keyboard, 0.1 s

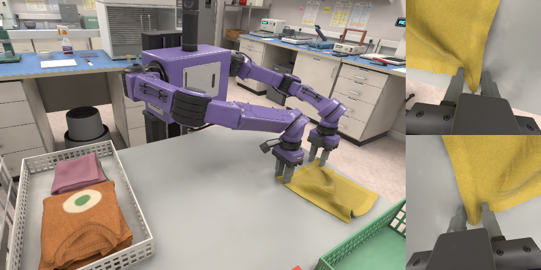R 309 524 625, 6 100 -4, 40 -6 -91, 30. L 473 523 726, 2 100 -7, -58 7 81, 32. Base. Camera 1319, 3 51 86, 100 -5 0

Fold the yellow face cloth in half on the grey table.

R> s1 x3 L> d1 s1 x6
